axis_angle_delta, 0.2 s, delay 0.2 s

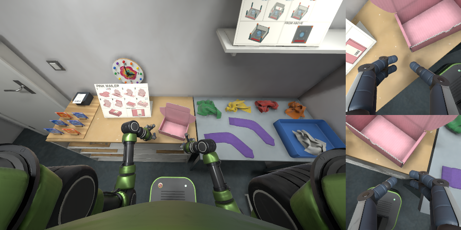R 388 -94 903, 52 4 -85, 36 -92 17, 26, tips 0 -22 146, 12 21 147, -12 21 147. L 469 159 906, 55 -16 -82, -67 -66 -32, 26, tips 0 22 146, 12 -21 147, -12 -21 146. Base. Camera 101 1 1686, 55 1 -83, 1 -100 0

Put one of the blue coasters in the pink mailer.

right position: -0.3 0.0 0.6; rotation: -0.59 0.81 0.00 0.1; gripper: 2.6; thumb: 0.0 0.0 0.0; index: 0.0 0.0 0.0; middle: 0.0 0.1 0.0
left position: -0.4 0.2 0.6; rotation: 0.34 -0.52 0.78 1.9; gripper: 2.6; thumb: 0.0 0.0 0.0; index: 0.0 -0.1 0.0; middle: 0.0 0.0 0.0
